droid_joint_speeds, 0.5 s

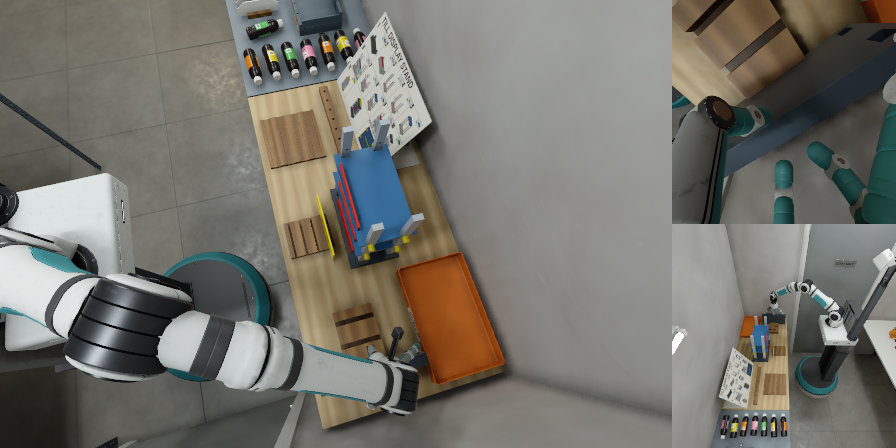R joints 32 57 70 -4 51 61, 627 -363 178, 0 -6 -100, 0 -100 6, 45, tips 0 -31 147, 113 -36 129, 18 25 146, -18 25 147, -113 -36 129. Torso joints 838. Base. Camera 536 -227 1026, 11 29 -95, 96 -27 3

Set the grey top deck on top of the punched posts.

[0.00, 0.10, -0.01, -0.01, -0.10, 0.02, 0.71, 0.000, 0.000, 0.000, 0.000, 0.000, 0.000, 0.000, 0.000, 0.000, 0.000, 0.000, 0.000, 0.000, 0.000, 0.000, 0.000, 0.000, 0.000, 0.000]
